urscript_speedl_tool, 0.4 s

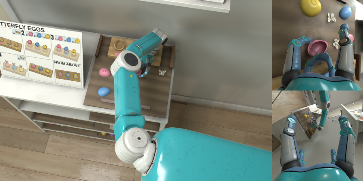R 551 839 424, -94 29 16, 4 -38 92, 126, tips 0 -73 123, 72 0 123, 0 72 123, -72 0 123. L 19 1186 618, -46 79 -41, -61 -62 -50, 45, tips 0 76 123, 31 0 124, 0 17 79, -31 0 125. Base. Camera 1221, 1 92 40, 100 -1 0

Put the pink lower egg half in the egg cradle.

speedl(in_tool([0.000, 0.000, 0.000, 0.00, 0.00, 0.00]), a=5) # right
rq_move(0) # right
set_thumb([0.000, 0.000, 0.000]) # right
set_index([0.000, 0.000, 0.000]) # right
set_middle([0.000, 0.000, 0.000]) # right
set_ring([0.000, 0.000, 0.000]) # right
speedl(in_tool([0.000, 0.000, 0.000, 0.00, 0.00, 0.00]), a=5) # left
rq_move(163) # left
set_thumb([0.000, 0.000, 0.000]) # left
set_index([-0.018, 0.000, -0.004]) # left
set_middle([0.000, 0.000, 0.000]) # left
set_ring([0.025, 0.000, -0.006]) # left
set_base([0.000, 0.000, 0.000])
